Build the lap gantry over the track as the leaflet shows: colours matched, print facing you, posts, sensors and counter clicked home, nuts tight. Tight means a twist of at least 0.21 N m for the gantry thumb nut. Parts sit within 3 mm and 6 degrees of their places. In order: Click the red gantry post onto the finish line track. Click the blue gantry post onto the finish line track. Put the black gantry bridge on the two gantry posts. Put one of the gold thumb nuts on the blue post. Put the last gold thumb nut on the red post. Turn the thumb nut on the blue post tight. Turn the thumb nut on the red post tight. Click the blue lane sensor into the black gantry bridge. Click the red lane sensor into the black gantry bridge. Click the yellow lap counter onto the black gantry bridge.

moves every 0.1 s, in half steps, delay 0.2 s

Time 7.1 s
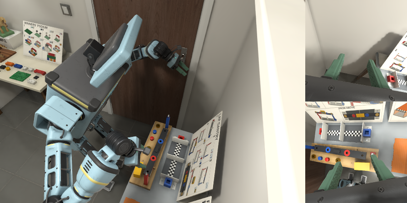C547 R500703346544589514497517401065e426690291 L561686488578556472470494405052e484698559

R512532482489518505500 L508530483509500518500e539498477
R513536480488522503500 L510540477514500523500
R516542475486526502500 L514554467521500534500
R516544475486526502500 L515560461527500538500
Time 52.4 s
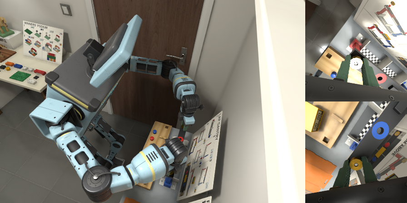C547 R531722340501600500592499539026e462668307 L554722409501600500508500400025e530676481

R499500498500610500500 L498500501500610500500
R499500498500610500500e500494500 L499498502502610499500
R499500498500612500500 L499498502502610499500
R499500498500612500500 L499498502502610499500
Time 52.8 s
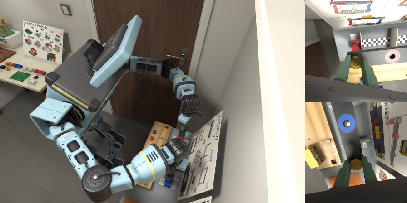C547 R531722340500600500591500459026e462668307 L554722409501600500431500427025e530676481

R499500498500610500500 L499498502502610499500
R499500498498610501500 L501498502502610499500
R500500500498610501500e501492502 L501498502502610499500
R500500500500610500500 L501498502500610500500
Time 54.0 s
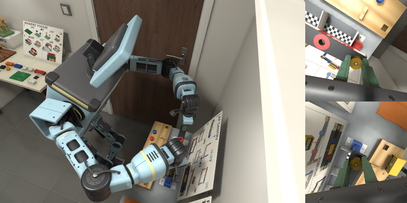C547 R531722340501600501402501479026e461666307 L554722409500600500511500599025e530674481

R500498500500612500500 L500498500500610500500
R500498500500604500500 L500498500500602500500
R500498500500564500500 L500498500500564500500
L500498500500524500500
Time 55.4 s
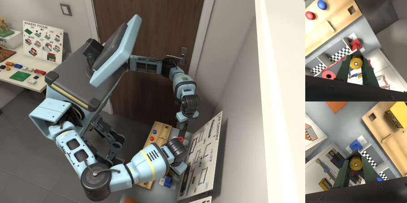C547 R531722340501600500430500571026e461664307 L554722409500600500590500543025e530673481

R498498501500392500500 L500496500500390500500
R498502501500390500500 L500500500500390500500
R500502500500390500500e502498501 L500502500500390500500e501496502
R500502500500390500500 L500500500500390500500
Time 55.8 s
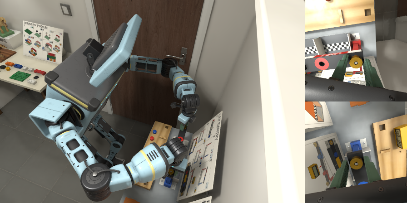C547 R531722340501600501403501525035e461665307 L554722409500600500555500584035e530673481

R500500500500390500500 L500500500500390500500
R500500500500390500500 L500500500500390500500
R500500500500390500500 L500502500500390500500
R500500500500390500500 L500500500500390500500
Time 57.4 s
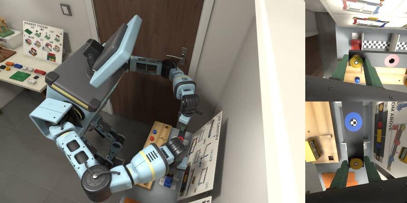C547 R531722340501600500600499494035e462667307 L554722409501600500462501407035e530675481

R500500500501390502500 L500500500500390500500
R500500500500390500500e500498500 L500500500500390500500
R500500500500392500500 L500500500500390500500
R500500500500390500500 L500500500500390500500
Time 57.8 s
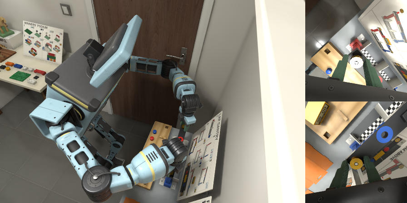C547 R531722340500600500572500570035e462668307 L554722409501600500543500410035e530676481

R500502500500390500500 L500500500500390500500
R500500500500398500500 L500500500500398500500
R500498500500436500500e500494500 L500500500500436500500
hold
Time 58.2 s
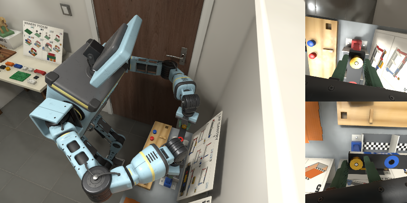C547 R531722340501600500497500600035e462669307 L554722409501600500596500471035e530677481

R500500500500496500500
hold
R500500500 L500500500500500500500
hold
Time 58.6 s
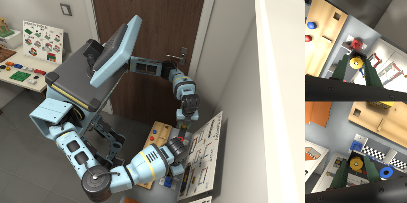C547 R531722340501600500469500595035e462668307 L554722409501600500600499499035e530677481

R500500500500508500465 L500500500500508500465
R500500500500546500500 L500500500500546500500
R500500500500588500500 L500500500500588500500
R500500500500608500500 L500500500500606500500
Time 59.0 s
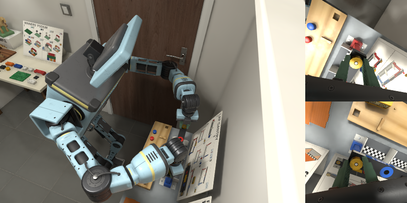C547 R531722340500600500475500597026e462668307 L554722409501600500600499492026e530677481

R500500500500610500500 L500500500500610500500
R500500500500610500500e500496500 L498500501500610500500
R500500500500610500500 L498500501500610500500
R499500498500610500500 L498500501500612500500
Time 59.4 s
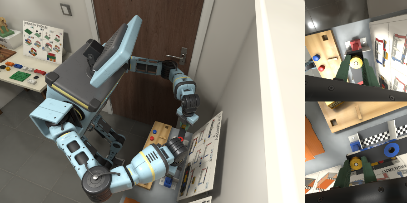C547 R531722340501600500552499586025e462669307 L554722409501600500565500424026e530677481

R499500498500610500500 L498500501500610500500
R499500498500610500500e502494501 L498500501502610499500
R499500498500612500500 L498500501502610499500
R499500498498612501500 L498498501500610500500
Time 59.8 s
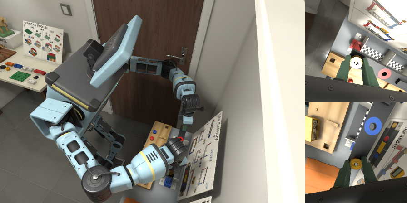C547 R531722340501600501598499520025e462668307 L554722409501600500487500401025e530676481

R499500498498610501500 L498498501502610499500
R499500498500610500500e500496500 L498498501502610499500
R499500498500610500500 L499498502500612500500
R499500498500610500500 L499498502500610500500
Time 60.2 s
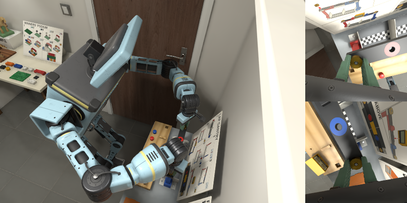C547 R531722340501600500580500440025e462668307 L554722409501600500418501443025e530675481

R499500498500610500500 L498498501502610499500e499488498
R498500499500610500500 L498498501502610499500
R498500499500610500500 L501498502502610499500
R498500501500610500500e502494501 L501498502500610500500
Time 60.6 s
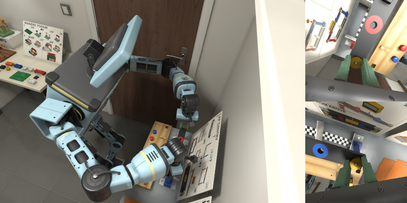C547 R531722340501600500510500401025e462667307 L554722409501600500402501522025e530674481

R500500500500610500500 L501498502500610500500
R498498501500610500500 L498498501502610499500
R498498501500610500500 L500498500500610500500
R500498500501610502500e501494502 L500498500500610500500
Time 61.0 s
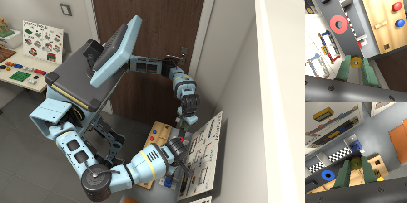C547 R531722340501600500433501426025e462666307 L554722409500600500451500587025e530674482

R500498500500610500500 L498498501500610500500
R498498501500610500500 L498498501500610500500
R500498500500612500500 L500498500500610500500
R500498500500610500500e501488502 L500498500500610500500
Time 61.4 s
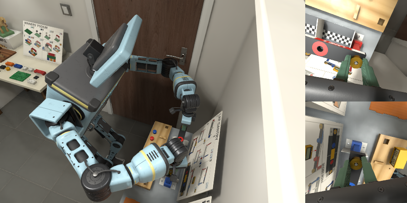C547 R531722340501600500400501499025e462665307 L554722409500600500531500595025e530673481

R500498500500602500500 L498498501500604500500
R500498500500564500500 L498498501500566500500
R500498500500524500500
hold
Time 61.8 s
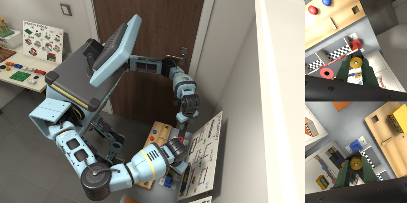C547 R531722340501600500427500569025e461664307 L554722409500600500588500547025e530673481

L500498500500500500500
hold
R500498500500492500510 L498498501500492500510
R500498500500454500500 L498498501500454500500
R498500501500412500500 L500498500500412500500
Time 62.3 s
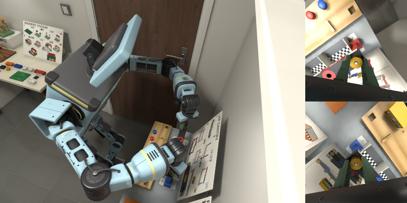C547 R531722340501600500431500572025e461664307 L554722409500600500590500543025e530673481

R498502501500392500500 L500500500500394500500
R500500500500390500500 L500500500500390500500
R500500500500390500500 L500500500500390500500
R500500500500390500500 L501500502500390500500
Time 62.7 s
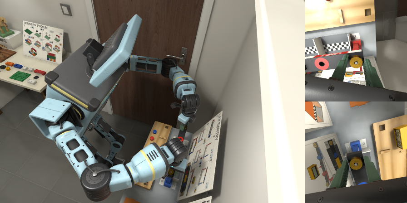C547 R531722340501600500403500525035e461665307 L554722409500600500555500584035e530673481

R500500500500390500500e502498501 L500500500500390500500
R500500500500390500500 L500500500500390500500e501496502
R500500500500390500500 L500500500500390500500
R500500500500390500500 L500500500500390500500
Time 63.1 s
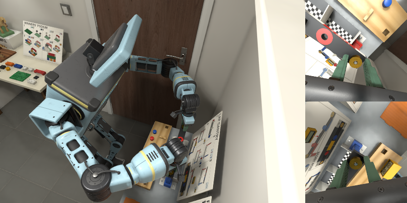C547 R531722340500600500416500445035e462666307 L554722409500600500475500597035e530674481

R500500500500390500500 L500502500500390500500
R500500500500390500500 L500500500500390500500
R500500500500390500500e500498500 L500500500499390498500
R500500500500390500500 L500500500499390498500
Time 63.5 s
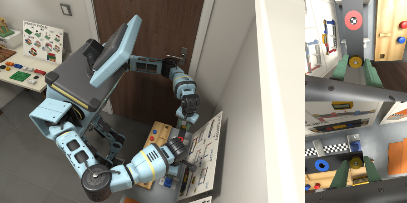C547 R531722340500600500484500401035e462667307 L554722409500600500412500547035e530674481

R500500500500390500500 L500498500500390500500
R500500500500390500500 L500498500500390500500
R500500500502390499500 L500500500500390500500
R500500500500390500500e500498500 L500502500500390500500
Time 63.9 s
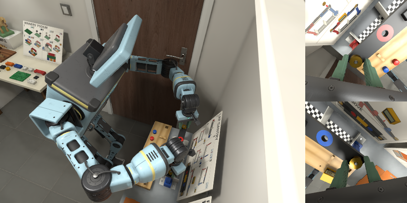C547 R531722340500600500562499422035e462667307 L554722409501600500406501466035e530674481

R500500500500390500500 L500500500500390500500
R501500502500390500500 L500500500500392500500
R500500500500390500500 L500500500500392500500
R500500500500390500500 L500500500500390500500
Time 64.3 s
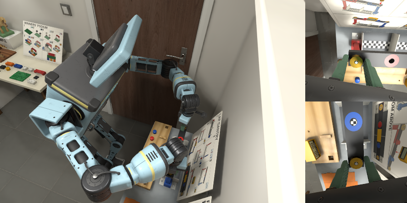C547 R531722340501600500600499494035e461667307 L554722409501600500462501407035e530675481

R500500500500390500500 L500500500500390500500
R500500500500390500500e500498500 L500500500500390500500
R500500500500390500500 L500500500500390500500
R502500499500390500500 L500500500500390500500e500496500
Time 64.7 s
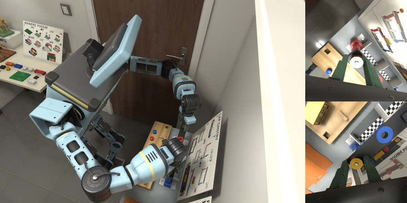C547 R531722340501600500572499570035e461669307 L554722409501600500542500409035e530676481

R500500500500390500500 L500500500500390500500
R500498500500398500500 L500498500500398500500
R500500500498436501500 L500500500500436500500
hold
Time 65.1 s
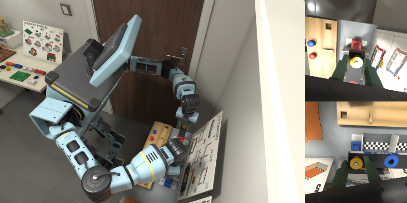C547 R531722340501600501497499600035e461668307 L554722409501600500596499471035e530676481

hold
L500500500500500500500
hold
hold
hold
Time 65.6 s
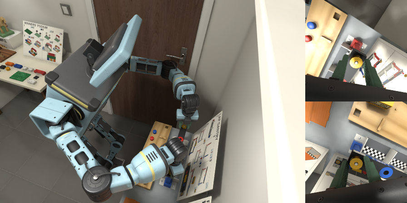C547 R531722340501600500469500595035e462669307 L554722409501600500600499499035e530677481

hold
R500502500 L500502500
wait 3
R500500500500544500493 L500500500500546500493
R500500500500590500500e500494500 L500500500500590500500
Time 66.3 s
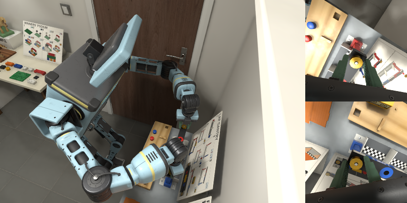C547 R531722340501600500469500595035e462669307 L554722409501600500600499499035e530677481

R500500500500608500493 L500500500500606500493
R500500500500608500493 L500500500500608500500
R500498500500608500500 L500500500502608499500
R500498500500608500500 L500500500502608499500
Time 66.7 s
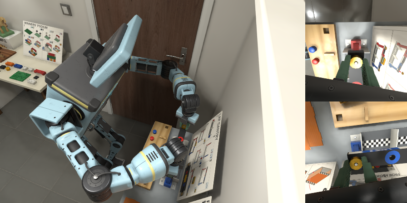C547 R531722340500600500532500595026e462668307 L554722409501600500580499439025e530677481

R500498500500608500493e498494499 L498500501500608500493
R500498500499608498504 L498500501500608500504
R500498500499608498500 L500500500500608500500
R499498498500608500500 L500500500500608500500
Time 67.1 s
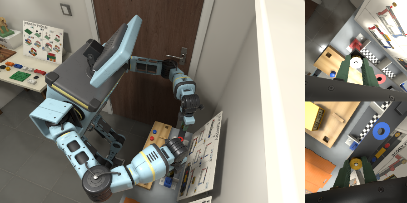C547 R531722340500600500591500542025e462668307 L554722409501600500510500401025e530676481

R499498498500608500500e500496500 L498500501500608500500
R500498500500608500500 L498500501500608500500
R500498500500610500500 L501500502502608499500
R499498498498610501500 L499500502502608499500
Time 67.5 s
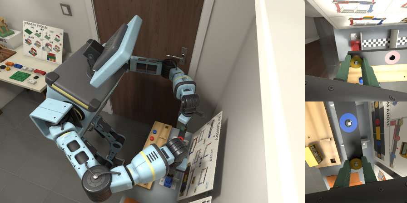C547 R531722340500600500593500463025e462668307 L554722409501600500435500424025e530675481

R499498498498608501500e498490501 L498500501502608499500
R500498500500610500500 L500500500500610500500
R500498500499612498504 L500500500500612500504
R500500500500612500500 L500500500500612500504
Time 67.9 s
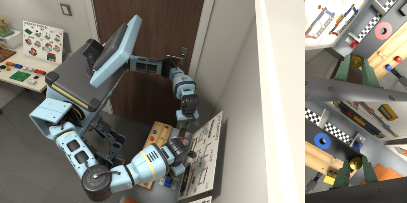C547 R531722340500600500537500407028e462667307 L554722409501600500400501494027e530675481

R500500500500610500500 L498500501500610500500
R500500500500600500504 L498500499500600500504
R500500500500564500504e500494500 L498500499500564500504
R500500500500524500500 L498500501500524500500
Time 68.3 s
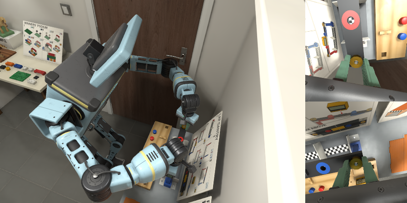C547 R531722340501600500457500410028e462667307 L554722409501600500428501569028e530674482

hold
hold
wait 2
R500500500500544500500 L500500500500544500500
R498500501500588500500 L501500502502586499500
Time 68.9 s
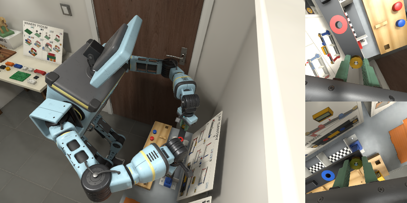C547 R531722340501600500441501419027e462666307 L554722409501600500442501582027e530674482

R498500501500602500500 L500500500502602499500
R500500500501596502504 L498500501500596500504
R499500498501562502504 L498498501501562502504
R500500500500524500500
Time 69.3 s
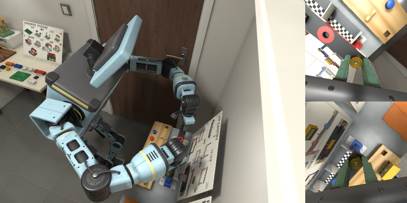C547 R531722340501600500409501458028e461666307 L554722409501600500489500599027e530674481

L502500501500504500500
hold
hold
hold
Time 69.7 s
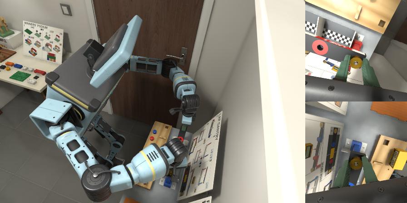C547 R531722340500600500401500485027e462666307 L554722409500600500516500599027e530674481

R500500500500500500516 L500500500499500498515
Re498490501
L500500500500500500500
hold
R498488501 L499486502
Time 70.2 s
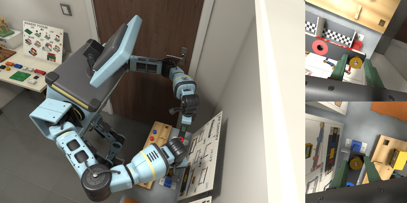C547 R531722340500600501401500485042e462665307 L554722409501600500517500599042e530674482

R500458500 L499452502
R495454520499490496500 L496442526498500494500
R488478555500472492500 L492456564496500486500
R482506581499458488500 L490476594493500483500
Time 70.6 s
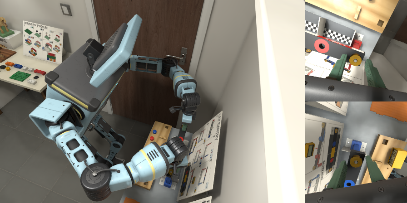C547 R531718340500600501401500485043e461663307 L554718409500600500517500599042e530671482

R480522590498452484500 L488486604492500479500
R478530591496450485500 L487490607494500479500e479492624
R478532589494452485500 L486490605494500479500
R478532589494452485500 L488490604494500479500
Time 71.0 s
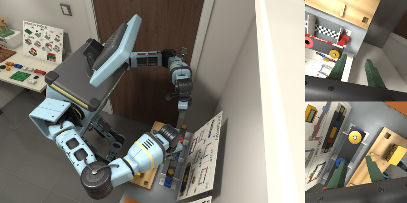C547 R528718355509600500409509458043e462663308 L552711427514599496517502599042e529669503

R480532590492452486500 L488490604494500479500
R480532590492452486500e534506536 L487490599494500479500
R478532591490454486500e538504544 L489492590495500483500
R478530589488454485500e539506547 L492494564497500488500
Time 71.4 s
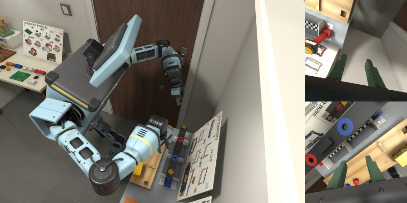C547 R523725375521598500432514428043e468666313 L549709450530595491517503598042e521668529

R478532589488452485500e542508557 L497498528
R480530588486454485500 L501500504
R480532588486454485500
R481528586486458485500
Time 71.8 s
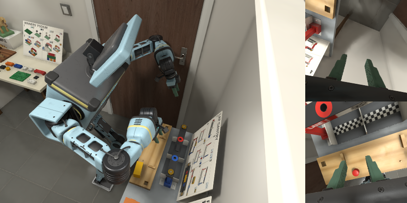C547 R518732395531595501464513408043e476667323 L547707463539591489518504598042e511669544

R481526577484462486500 L498500501
R488518555487472489500
R494508524
hold
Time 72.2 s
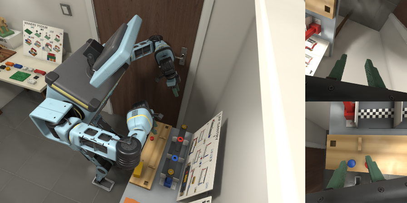C547 R514738413542591501496503400043e485669339 L547707463539591489518504598042e511669544

hold
R500500500
R502506501500500500492e501496502
R505516503
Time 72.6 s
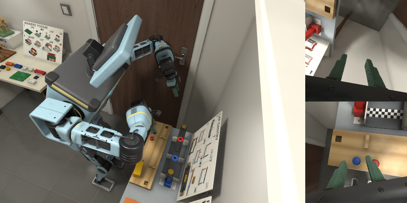C547 R514739416543590501501500400043e486670342 L547707463539591489518504598042e511669544

R505526503
R505536503
R502538501
R500542500
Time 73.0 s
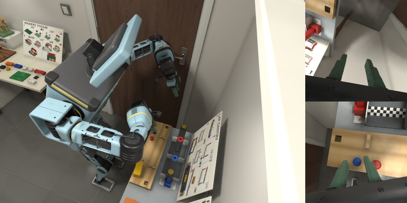C547 R514742417543590501501500400035e486671343 L547707463539591489518504598042e511669544

R500534500
hold
hold
hold
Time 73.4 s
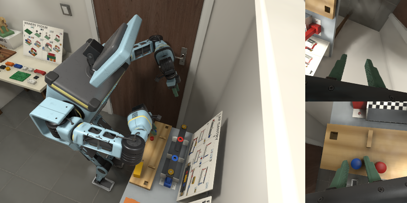C547 R515751417543590500501500400035e486677344 L547707463539591489518504598042e511669544

R500500500500500500465
hold
hold
hold
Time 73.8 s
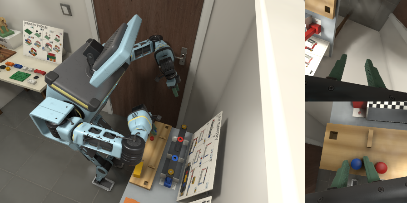C547 R515751417543590501501500400025e486677345 L547707463539591489518504598042e511669544

R500486500
R500458500e500468494
R507436486e495452481
R516426465e486448462
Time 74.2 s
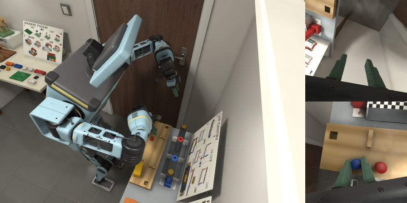C547 R515750417543590501501500400022e486676344 L547707463539591489518504598042e511669544

R523430446e476452446
R531442430e468462434
R535448420e461464432
R534452419e457470433
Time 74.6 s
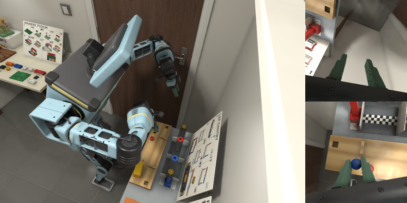C547 R517735410543590501501500400022e483666337 L547707463539591489518504598042e511669544

R536448418e455468439 L502496499499500498500
R534458419 L500504500
R536454418 L500500500
R538456416
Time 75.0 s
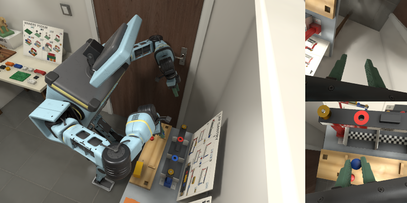C547 R525724393543590501501500400022e474659322 L547707463539591489518504598042e511669544

R537462414
R539474411500502500500
R534490419
R529510437e480508480
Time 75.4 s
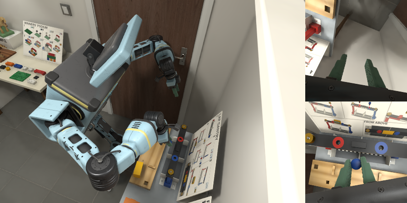C547 R533714374543590501501500400022e465656312 L547707463540591489518504598042e511669544

R518518460
hold
hold
hold
